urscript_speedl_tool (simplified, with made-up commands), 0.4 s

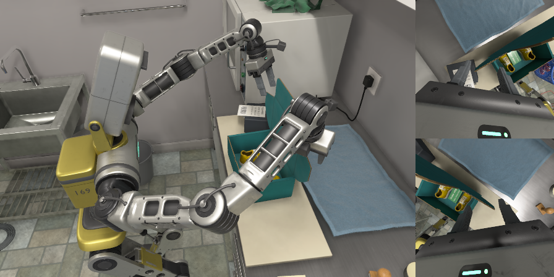R 238 573 568, 22 93 31, 81 0 -58, 60. L 183 573 909, 31 93 -22, -58 0 -81, 60. Base. Camera 1746, -4 66 75, 100 6 0

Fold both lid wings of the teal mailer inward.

right: speedl(in_tool([-0.002, -0.001, 0.026, 0.00, 0.00, 0.00]), a=5)
right: rq_move(116)
left: speedl(in_tool([-0.003, 0.004, 0.024, 0.01, 0.01, 0.00]), a=5)
left: rq_move(115)
set_base([0.000, 0.000, 0.000])
